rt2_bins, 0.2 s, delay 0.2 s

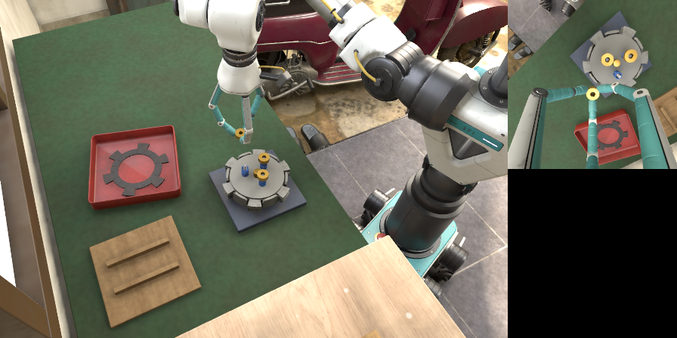R 418 -367 132, -1 -1 -100, 100 2 -1, 17, tips 0 -15 198, 14 8 199, -13 8 198. Camera 817 47 787, -43 -40 -81, -70 72 2

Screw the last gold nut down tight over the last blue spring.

0 133 135 119 128 128 147 251 128 128 128 128 128 128 128 128 128
